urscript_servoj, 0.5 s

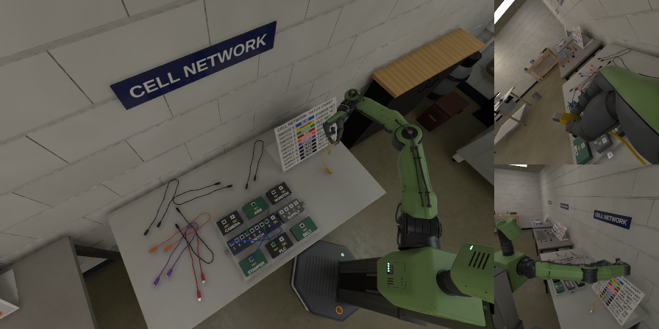R joints -21 98 52 102 158, 364 -492 1241, -28 92 -28, 96 26 -9, 1, tips 16 35 124, 16 59 126, 7 45 62, -10 43 56. Torso joints 760. Base. Camera 633 113 2116, 8 -41 -91, -97 -23 2
servoj([-0.3708, 1.7190, 0.9043, 1.7865, 2.7624])
rq_move(252)
set_thumb([0.016, 0.035, 0.124])
set_index([0.016, 0.059, 0.126])
set_middle([0.007, 0.045, 0.062])
set_ring([-0.010, 0.043, 0.056])
set_torso([0.760])
set_base([0.000, 0.000, 0.0000])

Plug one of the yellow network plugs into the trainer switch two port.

servoj([-0.0931, 1.8126, 0.8274, 1.9393, 2.8957])
rq_move(255)
set_thumb([0.020, 0.064, 0.111])
set_index([0.022, 0.028, 0.110])
set_middle([0.007, 0.045, 0.063])
set_base([0.000, 0.000, -0.0002])
